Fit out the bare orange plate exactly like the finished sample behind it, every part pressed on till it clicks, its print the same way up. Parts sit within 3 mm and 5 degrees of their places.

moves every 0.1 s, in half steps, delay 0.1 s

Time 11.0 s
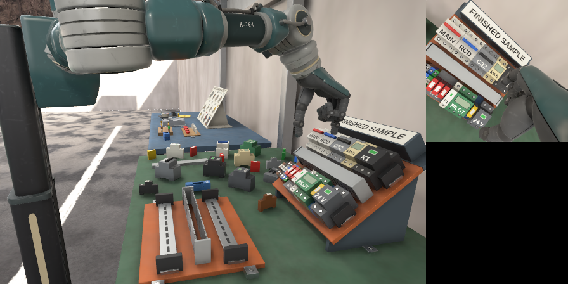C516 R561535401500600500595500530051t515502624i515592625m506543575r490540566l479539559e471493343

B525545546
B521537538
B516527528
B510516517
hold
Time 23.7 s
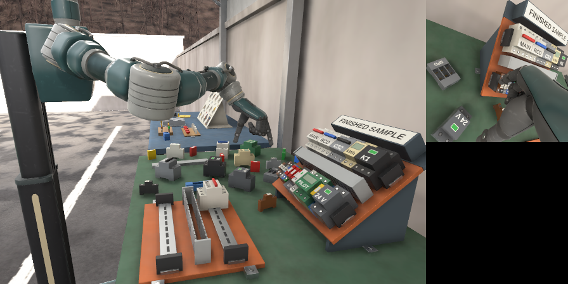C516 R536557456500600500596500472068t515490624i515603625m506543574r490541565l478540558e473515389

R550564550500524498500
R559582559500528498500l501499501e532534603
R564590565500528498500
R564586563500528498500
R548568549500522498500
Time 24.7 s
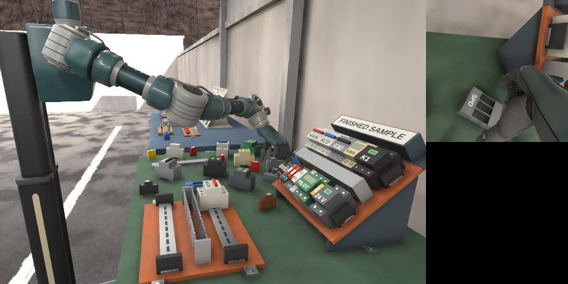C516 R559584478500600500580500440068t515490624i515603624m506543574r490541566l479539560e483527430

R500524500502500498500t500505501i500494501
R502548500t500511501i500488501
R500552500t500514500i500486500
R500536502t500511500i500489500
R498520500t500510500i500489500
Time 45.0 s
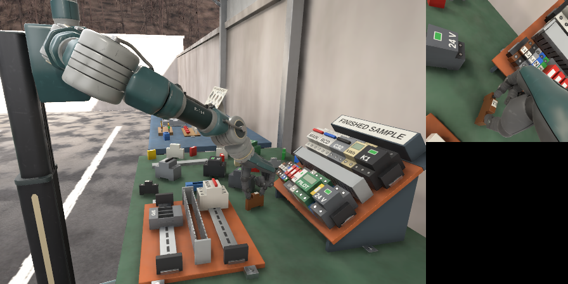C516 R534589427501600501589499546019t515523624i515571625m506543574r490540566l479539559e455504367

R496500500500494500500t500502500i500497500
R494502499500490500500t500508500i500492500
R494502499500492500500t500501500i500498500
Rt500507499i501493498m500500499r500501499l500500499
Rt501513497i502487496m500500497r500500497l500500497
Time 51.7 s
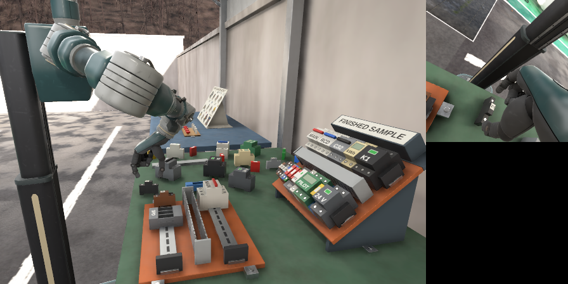C516 R451583446501600500400501493036t515512624i515581625m506543574r490541565l478540558e463511376

R493502507
Rl501499501
hold
R498502502t500503500i500497500
R498516502500502500500t500509500i500491500
R498530502t500512500i500488500
R498530500t500511500i500489500
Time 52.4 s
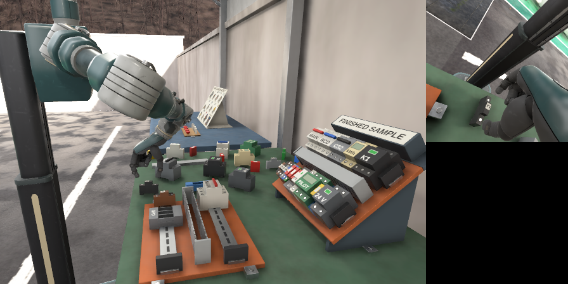C516 R450585448501600501400501494031t515515624i515578625m506543574r490540566l479539560e464513377

R498522500t500509500i500489500
R498512500t500509500i501490500
Rt500508500i500496500
Rt500499500i500499500
Rt500505498i501493498m500500499r500500499l500500499
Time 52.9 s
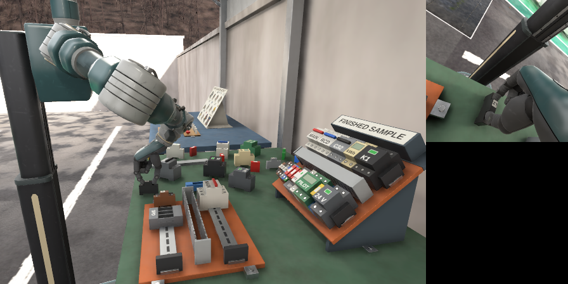C516 R450589448501600501400501494011t515528625i515564626m506543574r490540566l479539560e464515378

Rt501510497i502486496m500500497r500500497l500500497
R498502502t502515495i503484494l501500497
R498498502m500500497r500500497
R500478498t501517495i502484495m500500497r500500497l501501497
R507456487i502485495m500500497
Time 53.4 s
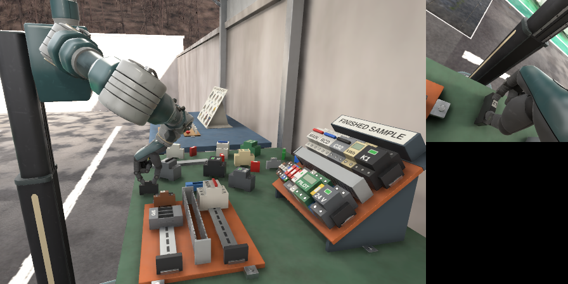C516 R450589448501600501400501494010t516528624i516562625m507543571r490540562l479539557e464514378

R522444461500496498500m500500497r500500497l500500498
R535442436500490500500m500500497r500500497l500500498
R545442418500488500500
R548446414500488500500i502484495m500500497r500501498l500501498
R543460424498488500500
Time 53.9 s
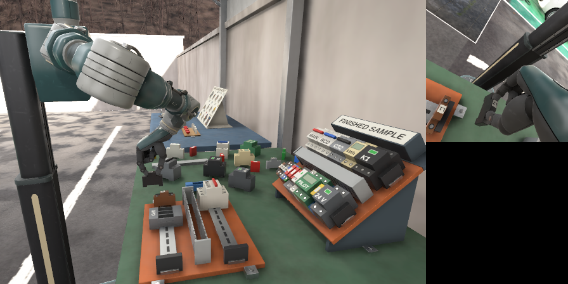C516 R457576436501600502401501489009t515528624i516562625m507544566r491540558l479540553e457505369

R535476437498490500500
R532490446498492500500t502517495m500501498r499501499l500501499
R528502448498492498500
R518528466
R506550485r500501499
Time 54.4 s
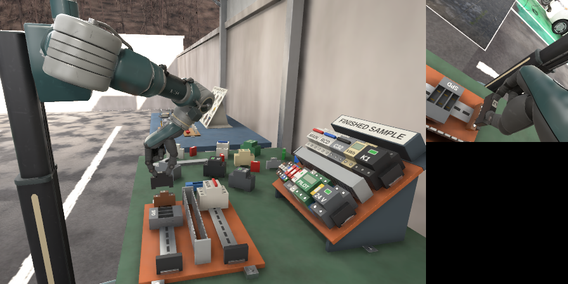C516 R468571418501600501402501480010t515528624i515562625m507544563r490542557l478541551e449498363

R500556500500498500500
R496550502
R496530502
hold
hold
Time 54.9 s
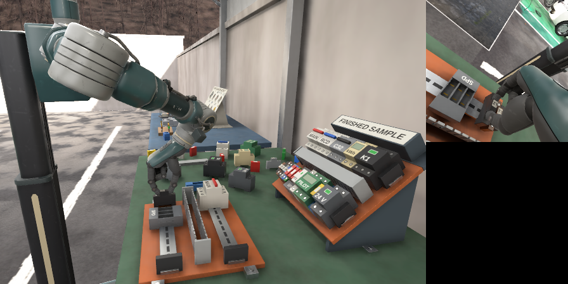C516 R469583416501600501402501478010t515528624i515562625m507545563r490542556l478541551e451502364

hold
R497504510496502502500
R496512519495502505500e524512519
R498522516
R499526508498500502500
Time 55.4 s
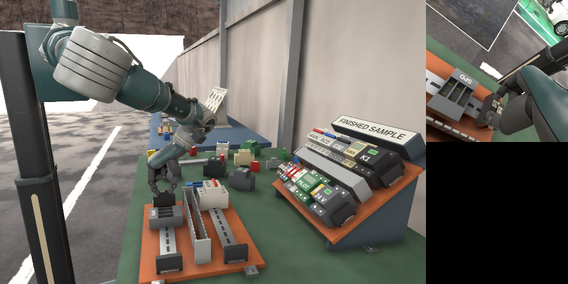C516 R469585418499600499402499479010t515528624i515562625m507545563r490542556l478541551e455504367

R496530500
R496536498
R496538498
R498536498
R498526498
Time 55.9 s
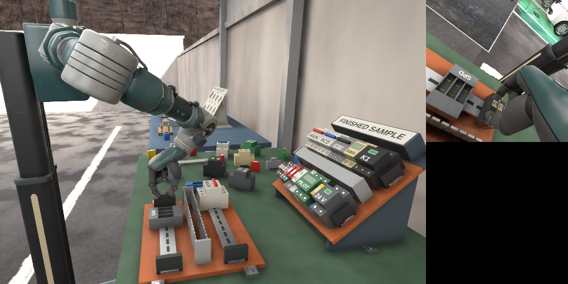C516 R469586419499600498402499479010t516528623i515561625m507545563r490542556l478541551e455504367

R498516498
R498506500
R498496500
R498494500
hold
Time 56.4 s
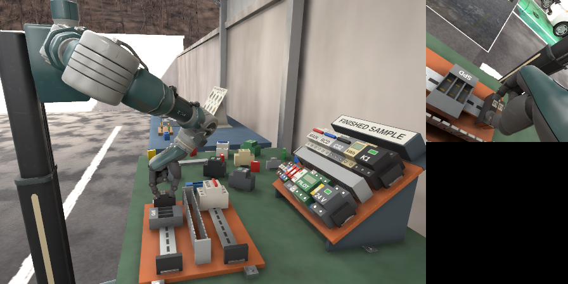C516 R469586419498600498402498479010t515529624i515562625m507545563r490542556l478541551e455504367

Rt502515496i503483494r500501500l500501500
hold
Rt501512497i502487496
Rt500504499i500496499l500499500
R498494502t500500499i500501500r500499500
Rt500499500i500501500
R498490502t500499500i500502500
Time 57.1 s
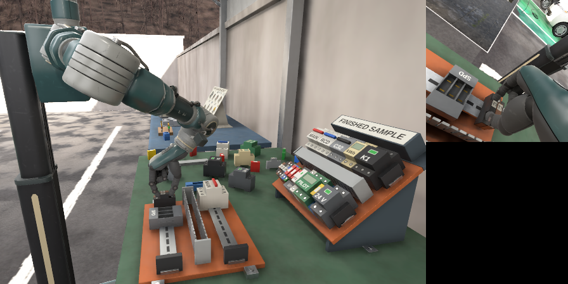C516 R469585419498600498402498479012t515527624i515564626m507545563r490543556l478541551e455504367

R500476504500504498500t500498500i500502500
R510458513500514498500t500495500i500507500m500500502r500500501l501500501
R534454534500536500500t500489501i500512500m500497504r500499502l501498503
R559462557500558498500t500486501i500515500m500500506r500499506l501498505
R575474572500572498500t500490500m500500506r500499504
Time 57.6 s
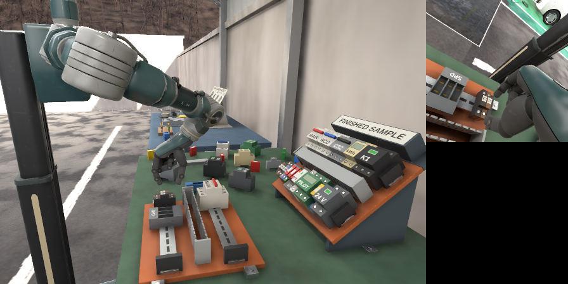C516 R474577423498600499400498497025t515519624i515574626m507543566r490541558l478540553e455502367

R581482575500578498500m499500506
R588494582500586498500t500499500m499500505r500500502l500500502e534506530
R593502590498594496500e532508531
R598506593498598496500r500500502l500500502
R600508593500598496500r500500502
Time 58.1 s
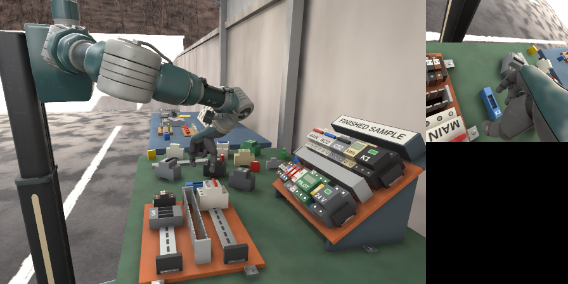C516 R497574445498600498426500567036t515512625i515582626m506544574r490541563l478539557e464505375

R602510593502598496500l501500502
R600510593500598496500r500500502
R597510591500598496500e531506541
R595508590499596494500r500499501e536498548
R588506584499590494500e539496556
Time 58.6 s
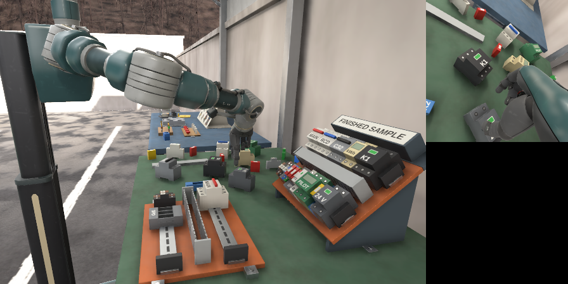C516 R524576469498600500505501600036t515512625i515582626m506544574r490541566l479539560e472509385

R582506581499582494500
R582508577500580496500e539512576
R584508581500582496500e533540591
R586510583500586496500e529548609
R588512584499590494500
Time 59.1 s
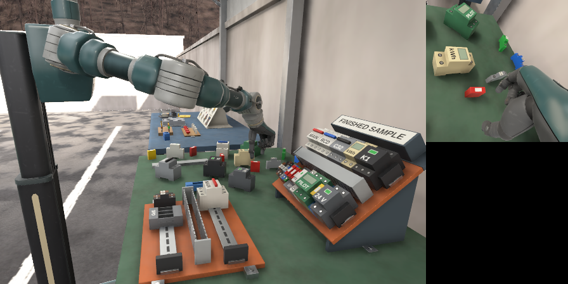C516 R547578490498600501572501569036t515512625i515582626m506544574r490540566l479539560e482512403

R586512583499586494500
R566508567499568494500
R543504543498548496500
R520500518498524496500
hold
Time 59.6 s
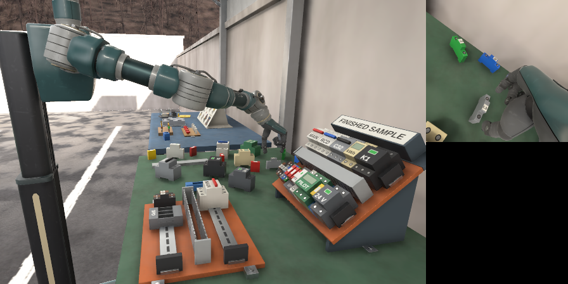C516 R564580506500600501599500516036t515512625i515582626m506544574r490540566l479539560e486517436

hold
hold
hold
hold
R496500502
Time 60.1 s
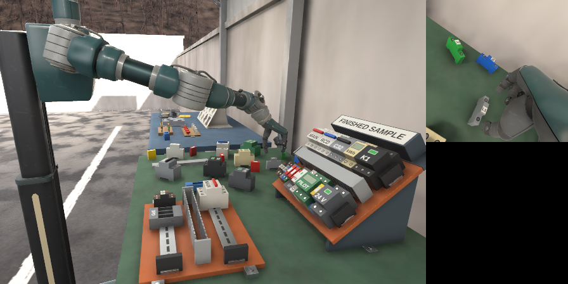C516 R565580506501600501599499515036t515512625i515582626m506544574r490540566l479539560e486518438

R496500502
R496500502
hold
hold
R496502500
R496518500t500506500i500494500
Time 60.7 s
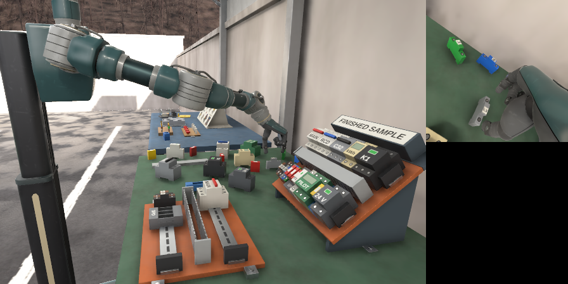C516 R565581507501600501599499515036t515512625i515582626m506544574r490540566l479539560e486518439

R498536502t500512500i500488500
R498538502500502500500t500511500i500488500
R498528500t500511500i500487500
R496514500500500500500t500511500
Rt500509500i500493500
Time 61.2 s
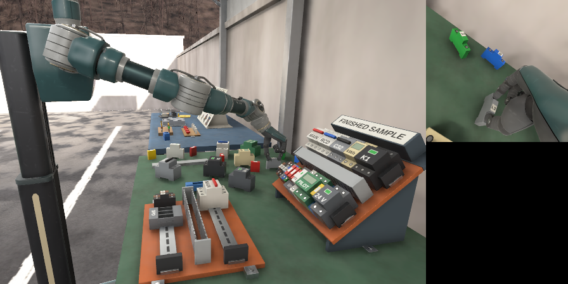C516 R565589507501600501599499514015t515525625i515567626m506544574r490540566l479539560e485521442

Rt500501499i500496499
Rt501505498i501491497m500500499r500500499l500500499
Rt501512496i502485495m500500497r500500497l500500497
Rt502517494i503483494
R496496500m500500497r500500497l501500497
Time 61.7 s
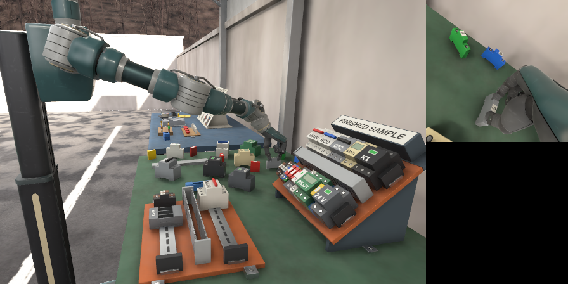C516 R565589507501600501599499515010t515528624i515562625m506544572r490540564l479539558e485521442

R498480500t502517495m500500497r500500497l501501497
R496458498t501517495m500500497e511476489
R491436495m500500497r500500497l500500498
R482428488500498500500m500500497r500500497l500500498
R464440468500494500500
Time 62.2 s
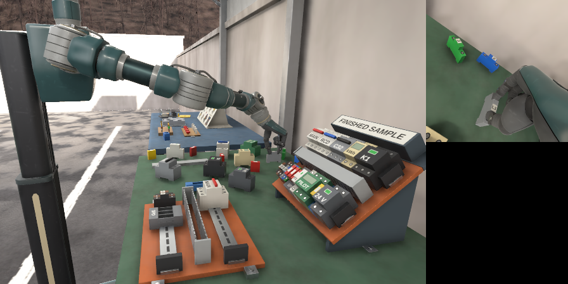C516 R564580506501600501599499515009t515529624i516562625m506544567r491540560l479540554e486517438

R445458446500490500500t502517495m500500497r499501498l500501498
R432472432500488502500
R429474430500488502500
R441482444500490502500m500501498r500501499l500501499e482486419
R460488464
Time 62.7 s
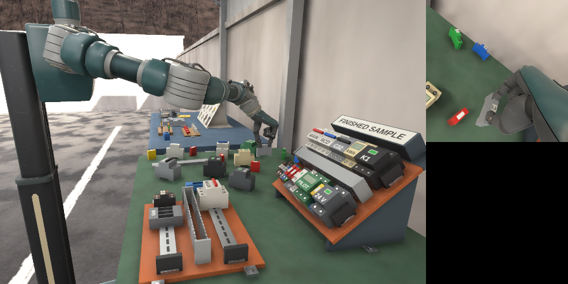C516 R550570491501600501597499523009t515529624i516562625m506544564r490541557l479541552e485514414

R480494484498496500500
Rr500502499
hold
R496500500500500502500
R496498500
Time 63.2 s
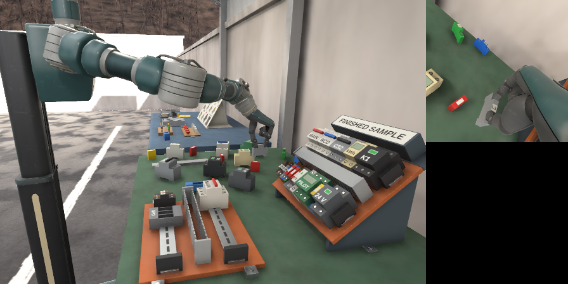C516 R546569488501600501597499526010t515529624i516562625m506545562r490543556l478541551e483512407

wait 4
R498498500
hold
hold
B499501496
B494505483
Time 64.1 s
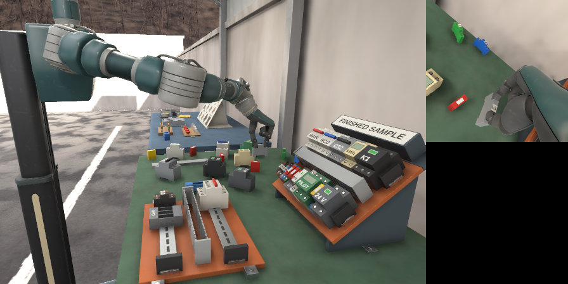C516 R547569487500600501597500526010t515529624i516562625m506545562r490543556l478541551e483512407

B487511465
R494496499500500498500t503517496 B480516448
B477519437
B476521433
B477520437
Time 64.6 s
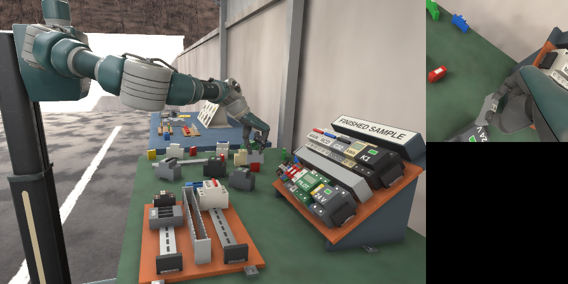C516 R537568463501600501600499510010t516529624i516562625m506545562r490543556l478541551e465512395

B480517447
B486512461
B493506479
hold
hold
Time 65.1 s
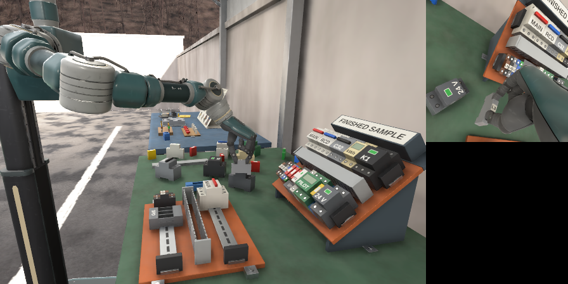C516 R525569443501600501600499495010t516529624i516562625m506545562r490543556l478541551e440512386

hold
hold
hold
R494496503
hold
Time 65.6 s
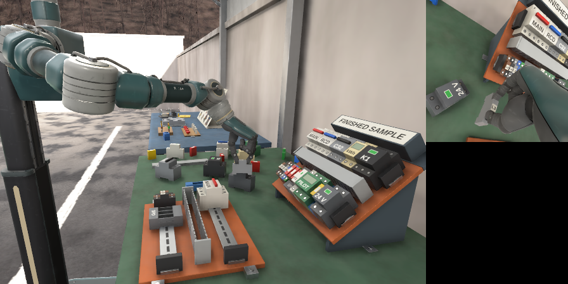C516 R525569443501600501600499495010t516529624i516562625m506545562r490543556l478541551e440512386

hold
hold
R494498501
R477492493500498500500
R457486479500494500500
R429478462500490500500
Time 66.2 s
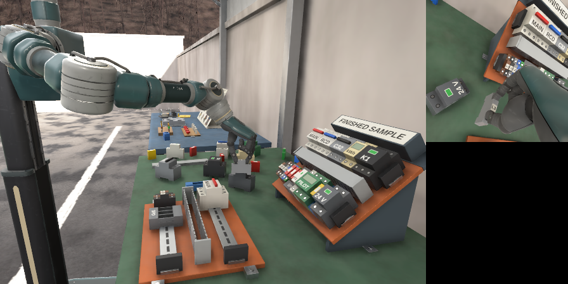C516 R524568443501600501600499496010t516529624i516562625m506545562r490543556l478541551e439512384

R406474451500488500500
R391478444500486500500
R387486443500484500500
R387502443500484500500e395466430
R389516443500484502500e392464440
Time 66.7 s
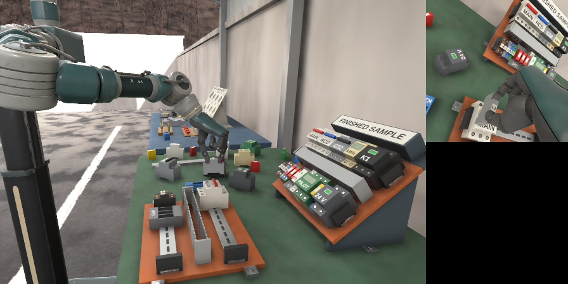C516 R500564429502600500600498507010t516529624i516562625m506545562r490543556l478541551e419507365

R391530444500484502500e391466450
R397538448500486500500e399462462
R419548459500488500500e425472477
R445556474500492502500
R471558489
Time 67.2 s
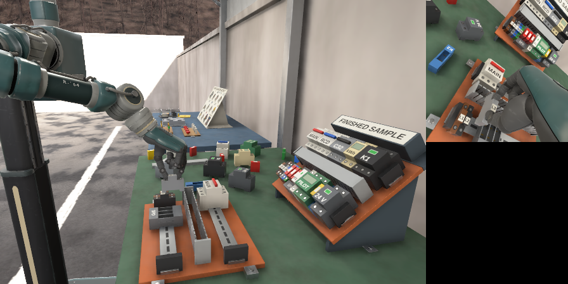C516 R474572415502600500598498520010t516529624i516562625m506545562r490543556l478541551e394498354

R490548497
R498530502
hold
hold
hold
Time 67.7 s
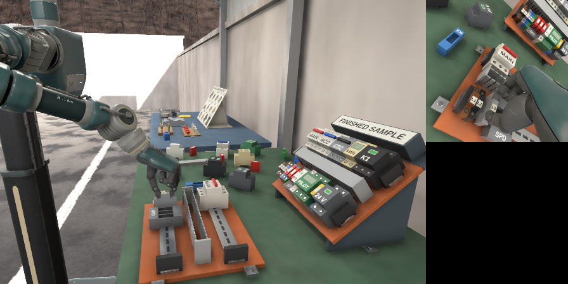C516 R471582413501600500598499521010t516529624i516562625m506545562r490543556l478541551e394499354

hold
R495504511502500498500
R490512517
R490522515502500500500
R493528505t501517495
